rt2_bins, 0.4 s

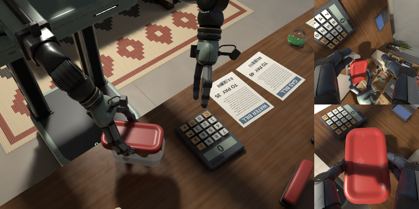R 617 -74 121, 49 33 -81, 70 -71 13, 91, tips 0 -55 145, 12 53 147, -12 53 147. L 702 104 233, 44 -45 -77, 60 -50 63, 70, tips 0 44 146, 12 -43 146, -12 -43 147. Camera 1029 -300 859, -48 38 -79, 62 78 -1

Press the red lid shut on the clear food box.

0 127 132 117 126 127 123 101 128 128 128 128 128 128 128 128 128 128 128 128 128 128 128 114 128 128 128 128 128 128 128 128 128
